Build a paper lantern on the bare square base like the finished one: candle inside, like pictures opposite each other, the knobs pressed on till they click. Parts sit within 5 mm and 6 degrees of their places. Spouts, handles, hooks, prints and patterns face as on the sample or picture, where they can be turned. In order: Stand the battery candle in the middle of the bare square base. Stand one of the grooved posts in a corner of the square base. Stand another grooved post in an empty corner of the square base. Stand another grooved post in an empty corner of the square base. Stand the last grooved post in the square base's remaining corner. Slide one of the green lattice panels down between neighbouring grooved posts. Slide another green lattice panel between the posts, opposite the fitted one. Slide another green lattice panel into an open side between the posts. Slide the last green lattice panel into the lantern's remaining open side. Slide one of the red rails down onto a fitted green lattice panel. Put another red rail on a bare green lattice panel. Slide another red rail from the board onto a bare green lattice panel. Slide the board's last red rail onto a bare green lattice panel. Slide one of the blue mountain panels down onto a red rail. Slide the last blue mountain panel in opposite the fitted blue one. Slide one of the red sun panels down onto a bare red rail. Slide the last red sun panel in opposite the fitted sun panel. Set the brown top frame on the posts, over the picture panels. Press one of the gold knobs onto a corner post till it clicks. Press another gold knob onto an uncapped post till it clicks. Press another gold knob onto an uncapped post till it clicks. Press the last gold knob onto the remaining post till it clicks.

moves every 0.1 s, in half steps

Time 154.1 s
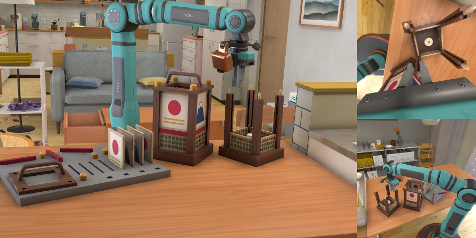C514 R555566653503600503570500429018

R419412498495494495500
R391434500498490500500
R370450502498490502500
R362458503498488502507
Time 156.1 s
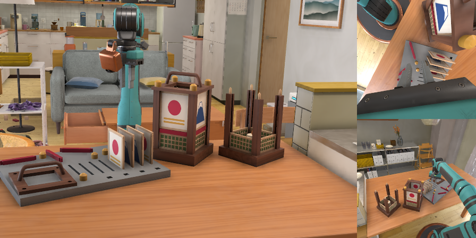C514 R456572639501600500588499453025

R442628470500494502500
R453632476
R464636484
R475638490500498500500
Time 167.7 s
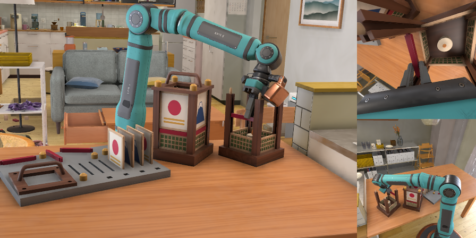C514 R565593631471591471566541563016

R498504502
hold
hold
R498522502
R498546502
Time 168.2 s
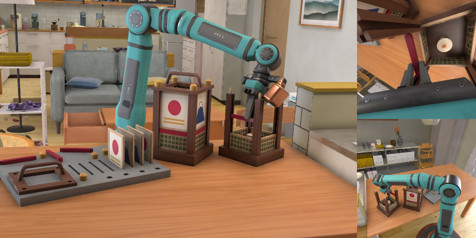C514 R565594631472592471566540564016

R498564500
R498566500
R498556500
R498540502
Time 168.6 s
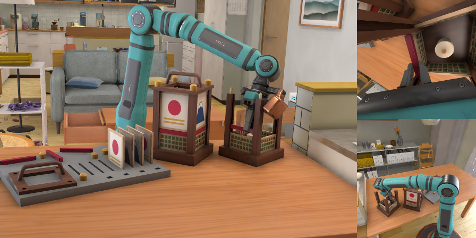C514 R565605631471591472566540564016

R498522502
hold
hold
hold
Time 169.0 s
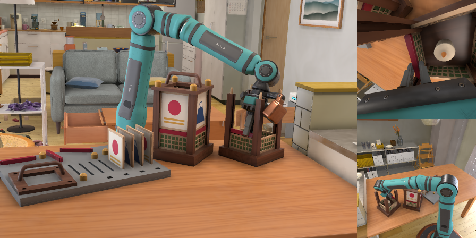C514 R565608631471591471566540564016

R498496500500500500510
R498496500500500500509
hold
R498498502
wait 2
R498474502
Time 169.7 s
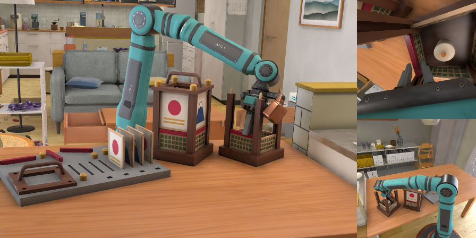C514 R565608631471591472566540564025

R498450502
R496422501
R496410501
R496404499503500496500
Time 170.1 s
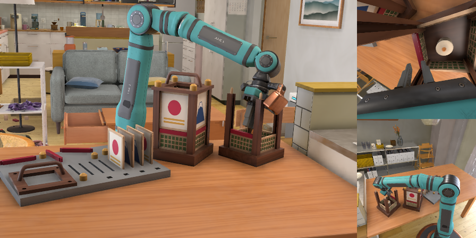C514 R565598632472591471566540564025

R498408500510500491500
R498418502518500481500
R498428502525500474500
R496434501530500469500
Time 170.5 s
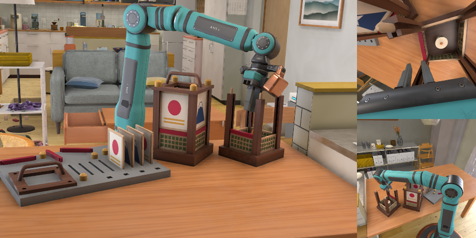C514 R565584632480596479569529566025

R498434502532500467500
R498416500527500470500
R492398501522498477500
R470388495512494488500
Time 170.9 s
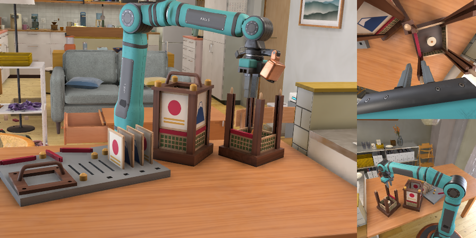C514 R565571632496600495572506570025

R441396490507490495500
R406422480502486498500
R380450475502480498500
R367470471500478500500
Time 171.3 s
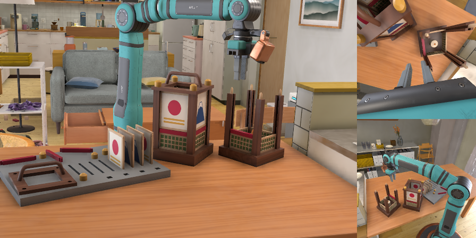C514 R552557629499600498566502575025

R363480470500476500500
R363484470500476500500
R361486470502476500500
R361492472502476500500
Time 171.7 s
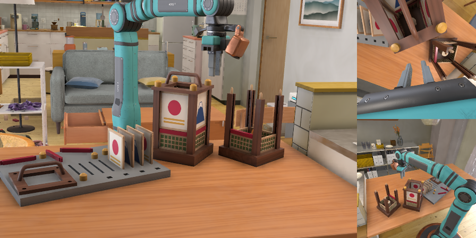C514 R530554624500600499555501583025

R360498476500476502500
R361508480500476502500
R361518484500478502500
R362528489500478502500
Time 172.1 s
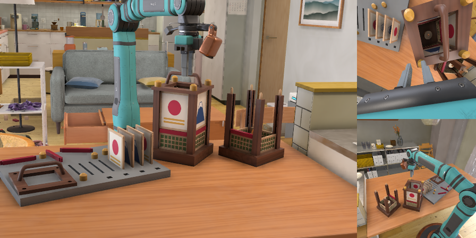C514 R507555620501600499543500590025

R364536491500478502500
R367546495500478502500
R368554498500478502500
R372562502500478502500
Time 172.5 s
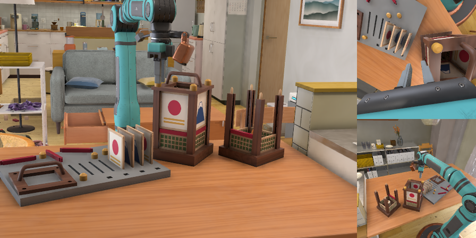C514 R484562619501600500531500595025

R375566505500478502500
R379572508500480502500
R383578510500480502500
R384582513500480502500
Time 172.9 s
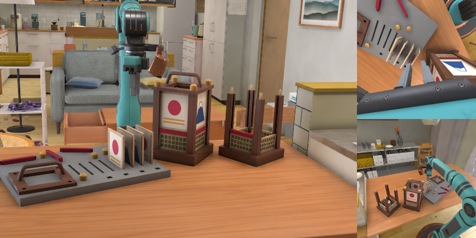C514 R464574620501600500520500598025

R386584513500480502500
R388586513500482502500
R388588513500482502500
R388588515500482502500
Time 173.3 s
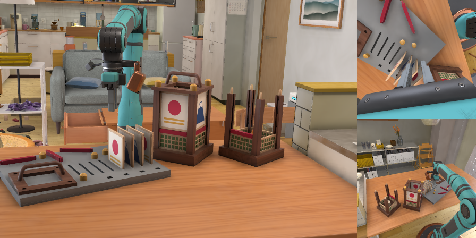C514 R445588622501600500508500600025

R390588516500482502500
R396588515500482502500
R407590512500484502500
R427588510500488502500
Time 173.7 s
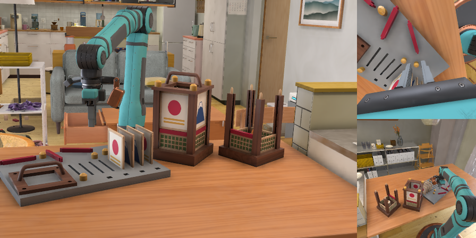C514 R428603624501600500498500600025

R450584508500492502500
R473574505
R487560502
R496538501
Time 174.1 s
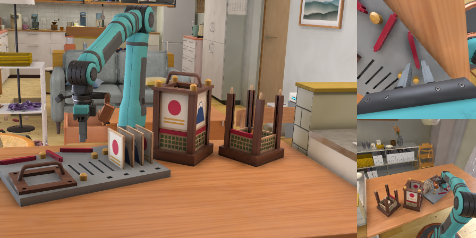C514 R421616625500600500495500600025

hold
hold
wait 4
R502498502
R504498503
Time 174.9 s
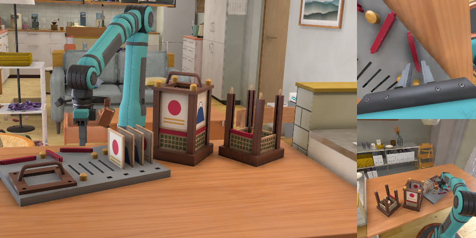C514 R421619625500600500495500600025

hold
hold
R500498502
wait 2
R500510502
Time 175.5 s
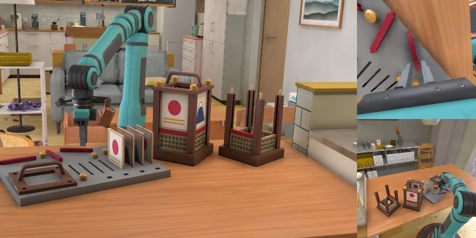C514 R421619625500600500495500600025

R500522502
R500530502
R500528500
R500518500
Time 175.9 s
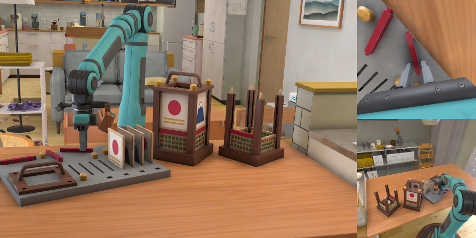C514 R421623625500600500495500600025

hold
hold
hold
R500498502500500500475
hold
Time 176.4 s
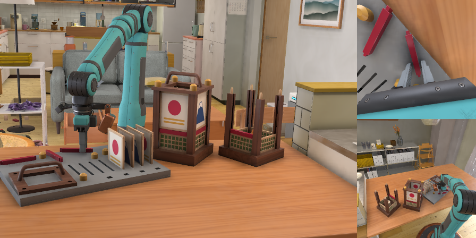C514 R421624625500600500495500600019

hold
hold
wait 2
R500476502
R500450502
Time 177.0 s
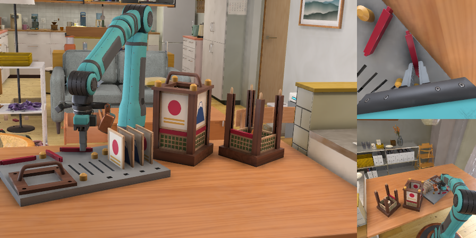C514 R421623625500600500495500600012

R502412502
R504388503
R510370504500498500500
R515364507
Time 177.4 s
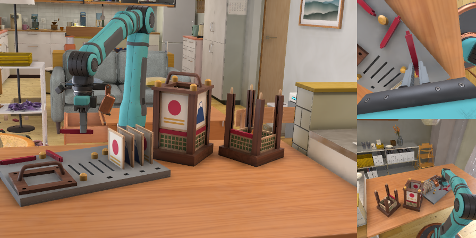C514 R422604625500600500494500600012

R529364511500494500500
R544368514500494500500
R562374519500490500500
R575384523500490500500
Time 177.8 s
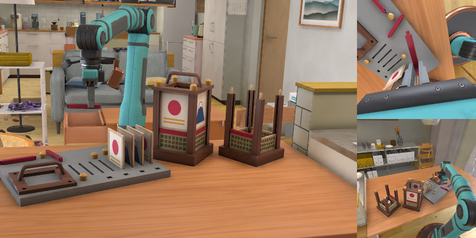C514 R430583627500600500490500599012

R589394527500488498500
R599406529500486498500
R608414531500484498500
R612420533500482498500
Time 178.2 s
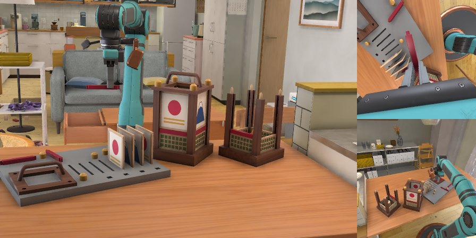C514 R446567631499600500482500598012

R616424534500482498500
R616426534500484498500
R618428534500484498500
R620434535500482498500
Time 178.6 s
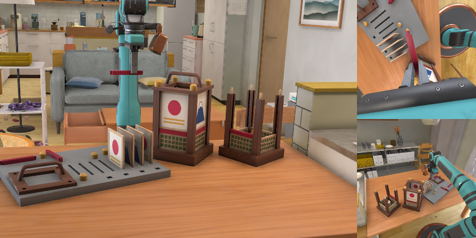C514 R466555637499600499472500596012

R624440535500482498500
R626446536500482498500
R630454536502482498500
R632462537502480498500
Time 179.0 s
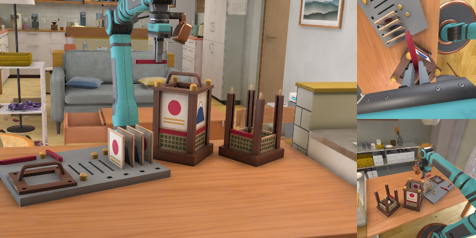C514 R487546642499600500462500593012

R634472537502480498500
R636480537500480498500
R638490538500480498500
R637500540500480498500
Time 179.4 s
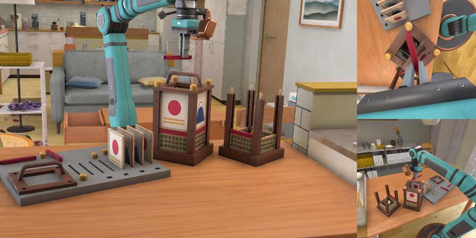C514 R509543648499600500452500588012

R637510540502480500500
R637518540502480500500
R636526537502480498500
R636530537502480498500
